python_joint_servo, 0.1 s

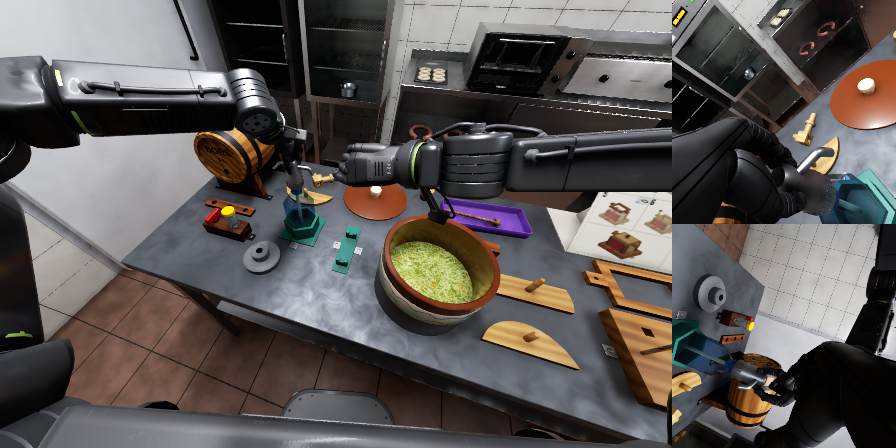R joints 123 46 -114 130 44 -22 -2, 483 -10 302, 85 23 -47, -26 97 0, 36, tips 12 6 104, 13 73 105, 5 37 62, -8 34 56, -18 32 50. L joints 121 38 -118 101 79 -56 58, 587 134 235, 2 4 -100, -98 18 -1, 20, tips 13 -20 104, 20 -52 105, 5 -53 105, -8 -35 47, -18 -34 43. Torso joints 700. Base. Head 3 49. Camera 132 5 547, 66 4 -75, 6 -100 0
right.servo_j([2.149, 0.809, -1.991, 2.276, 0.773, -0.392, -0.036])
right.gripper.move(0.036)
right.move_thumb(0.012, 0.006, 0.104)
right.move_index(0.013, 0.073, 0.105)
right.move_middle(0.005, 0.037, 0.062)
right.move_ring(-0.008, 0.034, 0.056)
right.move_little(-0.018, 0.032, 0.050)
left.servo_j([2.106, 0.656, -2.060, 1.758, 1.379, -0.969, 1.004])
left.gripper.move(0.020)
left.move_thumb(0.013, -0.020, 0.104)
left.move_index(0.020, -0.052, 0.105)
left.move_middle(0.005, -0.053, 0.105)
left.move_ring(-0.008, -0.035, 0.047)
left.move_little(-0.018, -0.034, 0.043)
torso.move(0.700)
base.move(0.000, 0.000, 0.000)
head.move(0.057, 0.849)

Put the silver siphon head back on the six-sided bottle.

right.servo_j([2.150, 0.809, -1.992, 2.276, 0.774, -0.391, -0.037])
right.gripper.move(0.037)
right.move_thumb(0.012, 0.005, 0.104)
left.servo_j([2.109, 0.653, -2.066, 1.754, 1.388, -0.961, 0.980])
left.gripper.move(0.005)
left.move_thumb(0.013, -0.026, 0.103)
left.move_index(0.020, -0.049, 0.104)
left.move_middle(0.005, -0.050, 0.104)
left.move_ring(-0.008, -0.036, 0.047)
left.move_little(-0.018, -0.035, 0.043)
head.move(0.056, 0.846)
